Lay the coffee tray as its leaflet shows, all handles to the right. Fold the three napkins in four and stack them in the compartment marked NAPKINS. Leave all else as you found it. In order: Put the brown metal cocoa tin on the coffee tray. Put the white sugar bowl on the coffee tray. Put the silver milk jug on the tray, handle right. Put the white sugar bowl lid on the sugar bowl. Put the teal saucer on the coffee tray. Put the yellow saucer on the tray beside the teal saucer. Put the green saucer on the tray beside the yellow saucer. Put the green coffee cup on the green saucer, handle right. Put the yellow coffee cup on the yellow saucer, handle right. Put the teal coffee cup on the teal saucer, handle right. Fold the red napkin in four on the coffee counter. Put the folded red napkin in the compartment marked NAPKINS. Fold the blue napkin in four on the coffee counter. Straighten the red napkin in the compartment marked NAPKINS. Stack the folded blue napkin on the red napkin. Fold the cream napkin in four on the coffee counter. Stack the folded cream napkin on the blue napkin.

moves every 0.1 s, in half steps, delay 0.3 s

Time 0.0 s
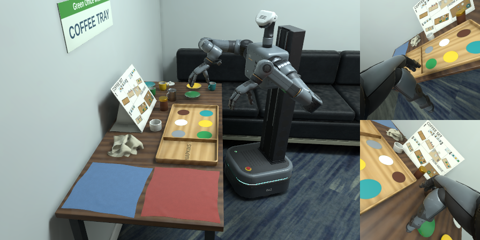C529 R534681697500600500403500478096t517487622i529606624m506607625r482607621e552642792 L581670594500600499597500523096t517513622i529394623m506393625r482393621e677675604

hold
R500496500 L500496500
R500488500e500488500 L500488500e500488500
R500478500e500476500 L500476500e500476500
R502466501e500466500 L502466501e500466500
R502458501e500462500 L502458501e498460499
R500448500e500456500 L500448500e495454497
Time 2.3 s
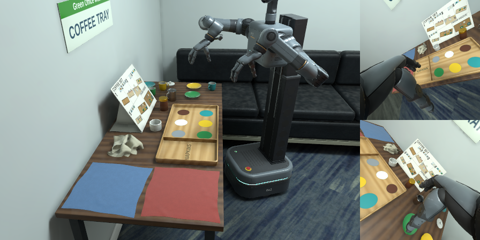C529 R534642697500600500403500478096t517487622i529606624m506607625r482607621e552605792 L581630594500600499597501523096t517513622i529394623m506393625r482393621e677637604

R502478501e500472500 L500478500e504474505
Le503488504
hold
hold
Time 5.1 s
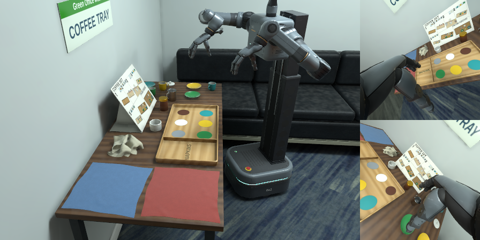C529 R534634697500600500403500478096t517487622i529606623m506607625r482607621e552594792 L581622594500600499597501523096t517513622i529394623m506393625r482393621e677627604

E382509
E360510
E345511
E338511
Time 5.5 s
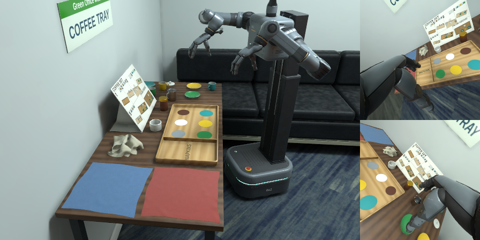C529 R534634697500600500403500478096t517487622i529606623m506607625r482607621e552594792 L581622594500600499597501523096t517513622i529394623m506393625r482393621e677627604

E338512
E346511
E361510
E384508
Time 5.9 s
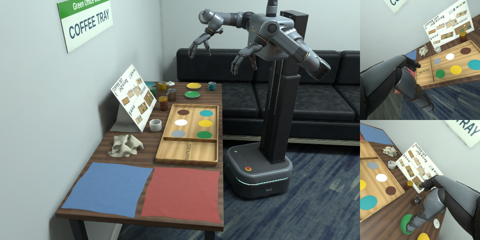C529 R534634697500600500403500478096t517487622i529606623m506607625r482607621e552594792 L581622594500600499597501523096t517513622i529394623m506393625r482393621e677627604

E411506
E443504
hold
hold
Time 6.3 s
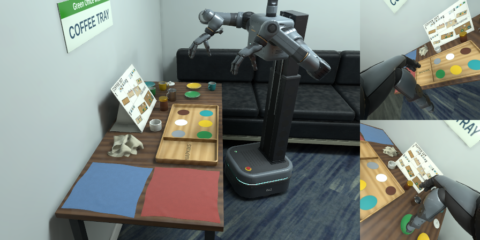C529 R534634697500600500403500478096t517487622i529606623m506607625r482607621e552594792 L581622594500600499597501523096t517513622i529394623m506393625r482393621e677627604

hold
hold
hold
hold
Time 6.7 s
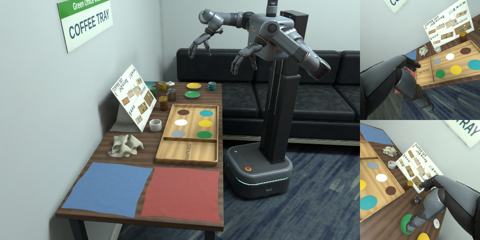C529 R534634697500600500403500478096t517487622i529606623m506607625r482607621e552594792 L581622594500600499597501523096t517513622i529394623m506393625r482393621e677627604

hold
B500500503
B500500512
B500500525
L504500497 B500500538
R501498496 B500500548
L504500498 B500500557
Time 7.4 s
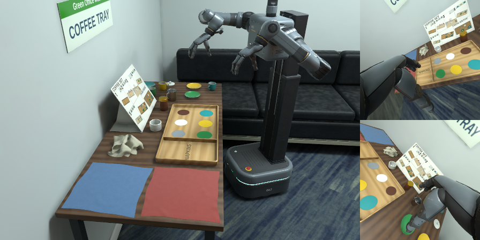C529 R534634696500600500403500476096t517487622i529606623m506607625r482607621e551594791 L582622594500600499597500524096t517513622i529394623m506393625r482393621e678627604

R502500498 B500500564
B500500570
R502500500 L502500500 B500500574
B500500576
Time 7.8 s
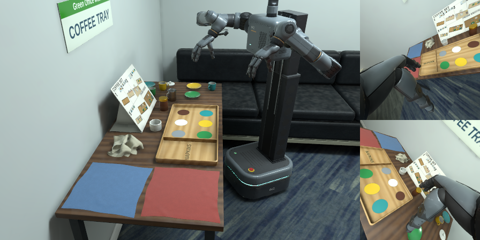C529 R540634679500600500407500463096t517487622i529606623m506607625r482607621e544594775 L602622584500600499593500538096t517513622i529394623m506393625r482393621e695627609

B500500577
B500500575
B500500572
L499498502 B500500567
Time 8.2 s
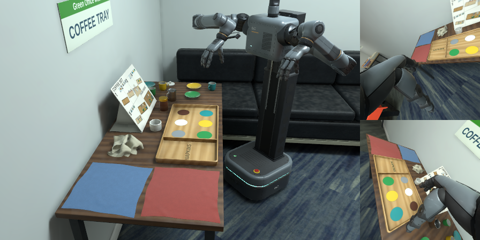C529 R553634654500600500417500444096t517487622i529606623m506607625r482607621e536594749 L635622576500600499582500557096t517513622i529394623m506393625r482393621e720628620

B500500559
B500500550
B500500540
R497500501 L496498503 B500500529
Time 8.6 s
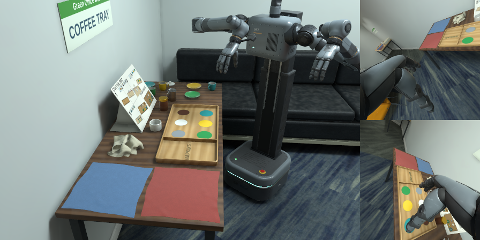C529 R572634633500600500432500427096t517487622i529606623m506607625r482607621e534594722 L668622574500600499568500574096t517513622i529394623m506393625r482393621e742628637

B500500518
R496500502 L494500501 B501500506
R496500502 L496500500 B507500500
B517500498
